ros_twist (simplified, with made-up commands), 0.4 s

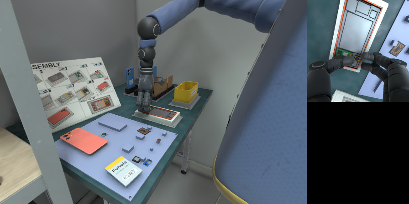R 579 -59 40, -1 2 -100, -49 87 2, 17, tips 0 -21 159, 15 19 160, -15 19 160. Camera 96 413 366, 63 -67 -39, -73 -68 1

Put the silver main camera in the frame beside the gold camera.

twist: {linear: {x: 0.011, y: 0.184, z: 0.017}, angular: {x: 0.01, y: 0.01, z: 0.91}}
gripper: {position: 0.020}
thumb: {thumb_x: 0.000, thumb_y: 0.000, thumb_z: 0.000}
index: {index_x: 0.000, index_y: 0.000, index_z: 0.000}
middle: {middle_x: 0.000, middle_y: 0.000, middle_z: 0.000}
